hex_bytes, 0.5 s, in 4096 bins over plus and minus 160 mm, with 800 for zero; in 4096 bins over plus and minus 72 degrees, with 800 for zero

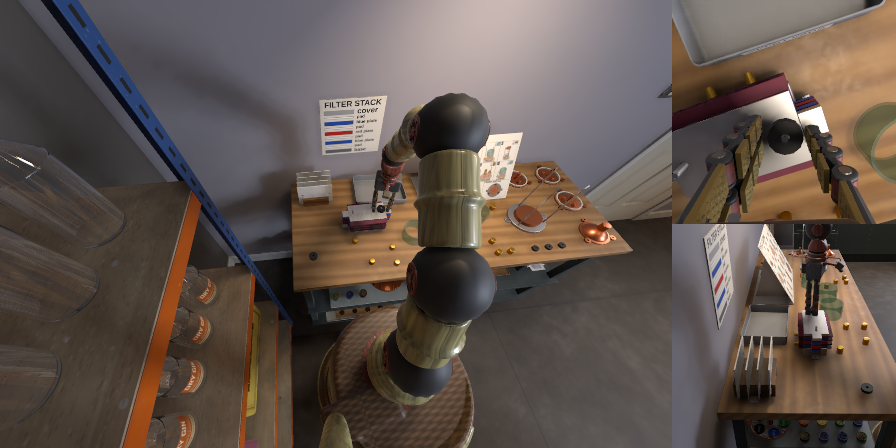R 190 807 624, 0 100 0, 98 0 -18, 43. Base. Camera 925, 0 83 55, 100 0 0

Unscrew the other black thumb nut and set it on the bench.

7FE7FF8027F8803EA7AC0800800800
